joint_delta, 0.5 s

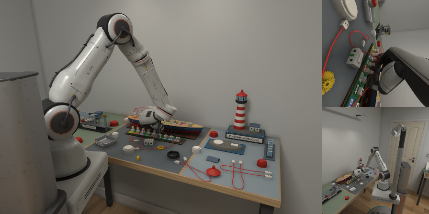R joints 44 34 118 -72 -66 -6, 602 -236 47, 70 -19 -68, 34 94 9, 6, tips 24 47 154, 25 87 157, 9 61 105, -14 57 94, -31 55 84. Torso joints 554. Base. Camera -574 -410 534, 95 11 -29, 11 -99 -2

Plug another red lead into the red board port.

R504503493495498505498t500499500i501493500m500500500r500500501l500500500 B500500500
